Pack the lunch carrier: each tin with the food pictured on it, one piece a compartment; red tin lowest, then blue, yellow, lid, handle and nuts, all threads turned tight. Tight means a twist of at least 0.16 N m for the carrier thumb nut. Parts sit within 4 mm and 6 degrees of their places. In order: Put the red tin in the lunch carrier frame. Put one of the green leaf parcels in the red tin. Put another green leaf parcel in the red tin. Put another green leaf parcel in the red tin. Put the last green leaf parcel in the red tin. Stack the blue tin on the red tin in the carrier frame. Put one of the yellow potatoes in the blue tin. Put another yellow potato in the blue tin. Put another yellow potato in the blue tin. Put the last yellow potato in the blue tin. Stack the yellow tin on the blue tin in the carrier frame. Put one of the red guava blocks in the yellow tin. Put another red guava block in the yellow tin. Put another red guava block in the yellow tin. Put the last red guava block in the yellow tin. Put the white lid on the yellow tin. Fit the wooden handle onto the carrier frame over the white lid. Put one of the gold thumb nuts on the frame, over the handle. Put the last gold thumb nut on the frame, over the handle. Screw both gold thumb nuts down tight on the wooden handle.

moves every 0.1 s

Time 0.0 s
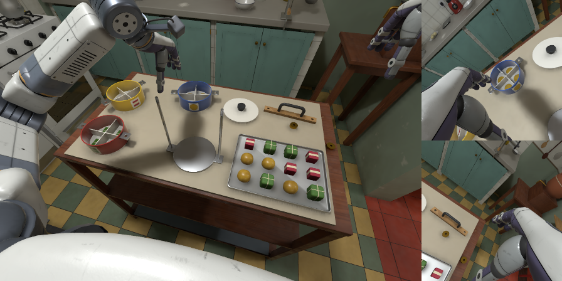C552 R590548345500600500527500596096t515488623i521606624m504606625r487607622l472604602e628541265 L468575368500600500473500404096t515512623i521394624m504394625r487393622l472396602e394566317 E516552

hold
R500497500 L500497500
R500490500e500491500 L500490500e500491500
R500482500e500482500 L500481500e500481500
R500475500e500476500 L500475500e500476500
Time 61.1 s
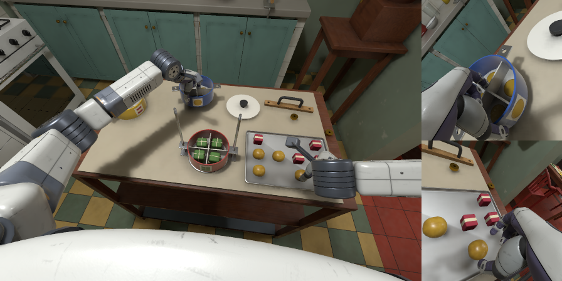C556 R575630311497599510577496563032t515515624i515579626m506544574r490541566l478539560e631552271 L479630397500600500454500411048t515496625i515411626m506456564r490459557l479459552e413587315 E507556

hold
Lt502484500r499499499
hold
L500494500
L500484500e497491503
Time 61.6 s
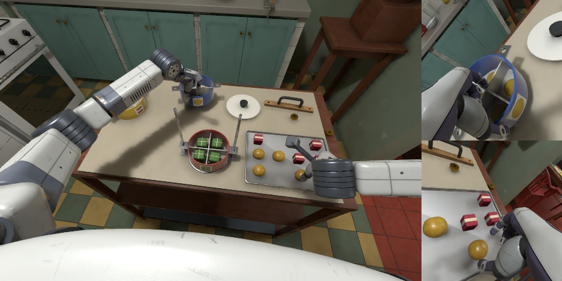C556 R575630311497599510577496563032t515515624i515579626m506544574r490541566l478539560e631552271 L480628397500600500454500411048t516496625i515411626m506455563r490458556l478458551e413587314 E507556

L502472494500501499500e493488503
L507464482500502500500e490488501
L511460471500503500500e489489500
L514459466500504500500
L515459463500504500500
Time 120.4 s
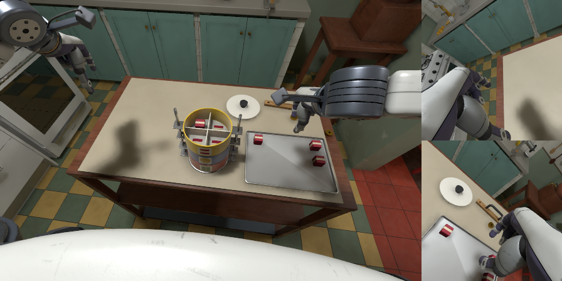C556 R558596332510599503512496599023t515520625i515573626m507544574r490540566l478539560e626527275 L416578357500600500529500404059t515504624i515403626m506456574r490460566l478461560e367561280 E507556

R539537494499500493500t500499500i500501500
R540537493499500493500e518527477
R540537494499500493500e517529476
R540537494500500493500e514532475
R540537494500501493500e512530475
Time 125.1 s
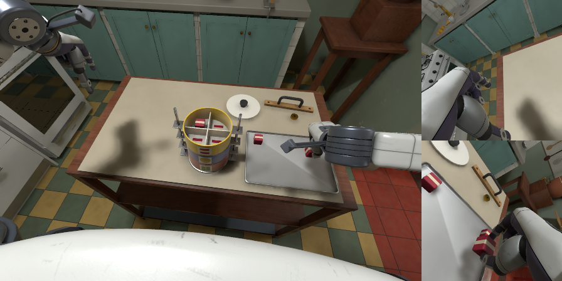C556 R574616324530596501512495599015t515526624i515567625m507545563r490542556l478542551e632545269 L416578357500600500529500404059t515504624i515403626m506456574r490460566l478461560e367561280 E507556

R448475493e470488551
R449475492e464488550
R448474493e460487549
R448475492e455487546
R448475493t500509499r500501499e450477542
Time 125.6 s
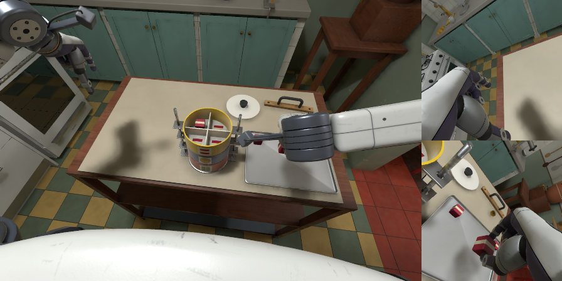C556 R548603320529596501512495599015t515526624i515567625m507545563r490542556l478542551e613540294 L416578357500600500529500404059t515504624i515403626m506456574r490460566l478461560e367561280 E507556

R448475493500499500500e443461536
R448476493e437448527
R448479494e435445517
R448483497e436456511
R452489501e447477509
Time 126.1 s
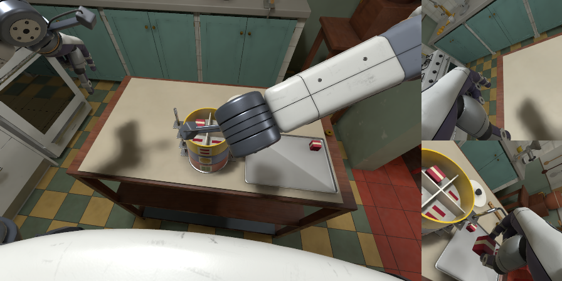C556 R522592317530595501511495599015t515526625i515567625m507545563r490543556l478542551e581517307 L416578357500600500529500404059t515504624i515403626m506456574r490460566l478461560e367561280 E507556

R460495505e460495509
R468498516e472502507
R472500532e479505506
R478501545e487507505
R487503552e495511505
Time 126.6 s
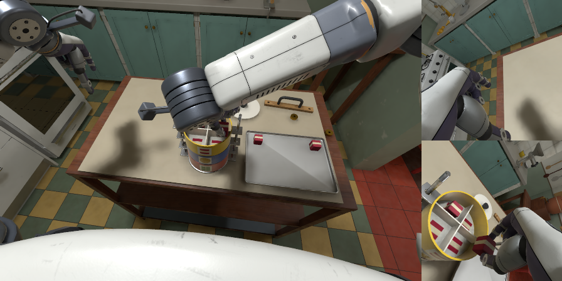C556 R505591328530595500512496599015t515526625i515567625m507545563r490543555l478542551e566517310 L416578357500600500529500404059t515504624i515403626m506456574r490460566l478461560e367561280 E507556

R494511545e500519507
R499524526
R501528510
R501523502
R500514500t500505499i501495499
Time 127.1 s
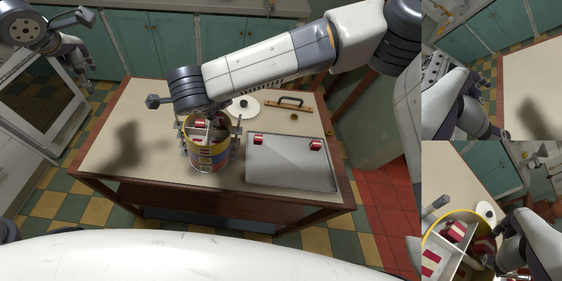C556 R503600340529596501511496599015t515526625i515567625m507545563r490543555l478542551e565526313 L416578357500600500529500404059t515504624i515403626m506456574r490460566l478461560e367561280 E507556

Rt500501500i500499500
R501501500t500498500i500502500
Rt500496500i500504500
Rt500496500i500504500
Rm500500501r500500501l500500501
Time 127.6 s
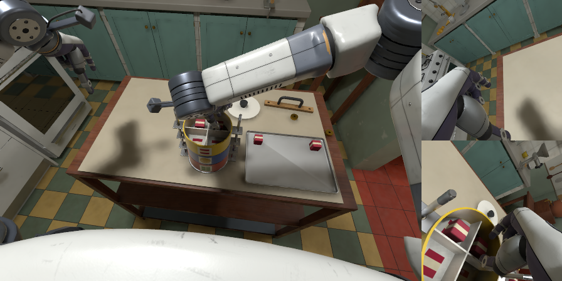C556 R503602340529596501511496599020t514522625i515570626m507545563r490543555l478542551e565527314 L416578357500600500529500404059t515504624i515403626m506456574r490460566l478461560e367561280 E507556

Rt500499500i500501500m500499505r500499504l500498503
Rm500499506r500497505l501498505
Rt500501500m499500506r500498506l501498506
Rm499500506r500499503l500500503
Rm500500505r500500502l500500503
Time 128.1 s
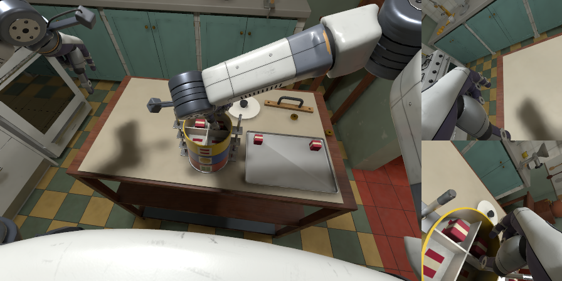C556 R503602340529596501511496599021t514522625i515572626m506544570r490540562l478540557e565527314 L416578357500600500529500404059t515504624i515403626m506456574r490460566l478461560e367561280 E507556

Rm500499504r500500502
Rm500500502
R500498500r500500502
R500489500r500500502l501499501
R502478500500500501500m500500501r500500502
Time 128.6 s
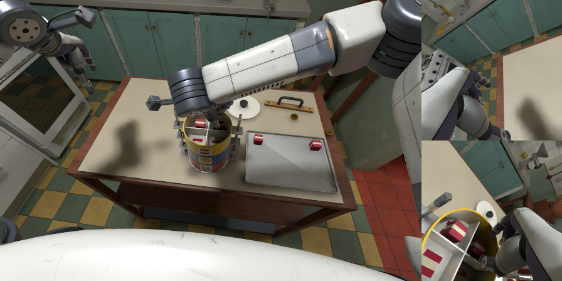C556 R504599340529596501511496599020t514522625i515572626m506543574r490540565l479539559e565526313 L416578357500600500529500404059t515504624i515403626m506456574r490460566l478461560e367561280 E507556

R510464502500500504500e522481491
R519456504501500508500t500499500e537477485
R530458506501500510500
R536470507501499511500i500501500
R538488508501499510500
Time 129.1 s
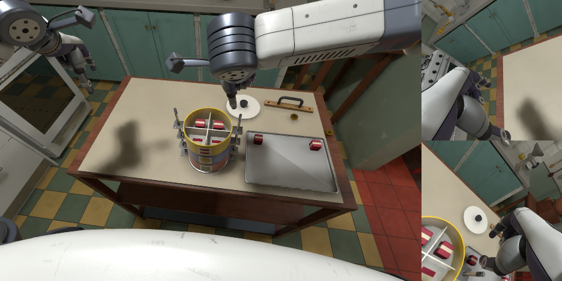C556 R515581343515599503511496599021t514521625i515572626m506543574r490540566l479539559e584518306 L416578357500600500529500404059t515504624i515403626m506456574r490460566l478461560e367561280 E507556

R537506508501500509500t501499500
R535527507501500509500e545522483
R532541507501500511500i500501500
R529550506501500512500
R527553505501500511500t500499500
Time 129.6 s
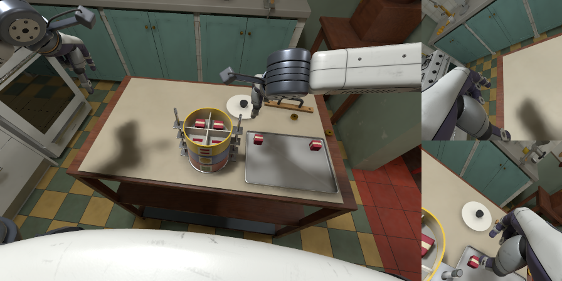C556 R531598347497600504512496599023t515521625i515574626m506543574r490540566l479539559e607531297 L416578357500600500529500404059t515504624i515403626m506456574r490460566l478461560e367561280 E507556

R525554504502499511500e532538480
R524552505502499511500t500498500i500501500e527534479
R524552505502500511500e523535479
R523551504501500510500e519535479
R516541502501500507500e511527486
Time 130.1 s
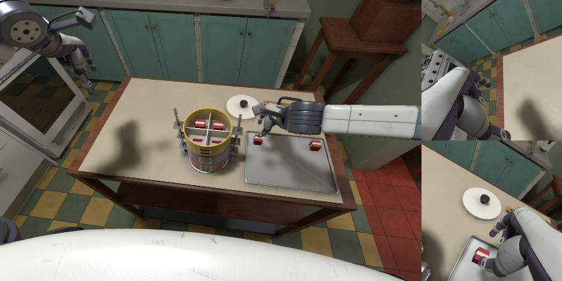C556 R542625349479598506511496599025t515519625i515575626m506543574r490540566l479539559e620550287 L416578357500600500529500404059t515504624i515403626m506456574r490460566l478461560e367561280 E507556

R509529502501500504500
R503515501
hold
hold
hold
R500500500
